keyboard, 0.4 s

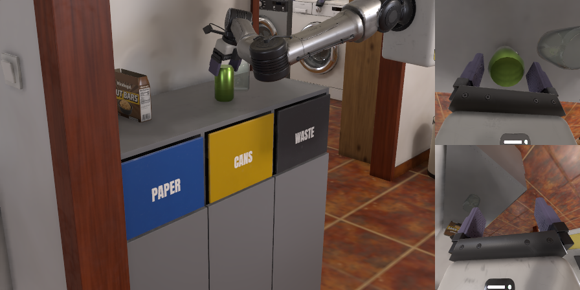R 328 244 2188, -7 99 -8, 100 8 4, 94. L 18 436 1898, -26 93 26, 72 0 70, 82. Base. Camera 1444, 0 35 94, 100 1 0

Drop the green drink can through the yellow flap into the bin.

L> a2 f17 w1 x7
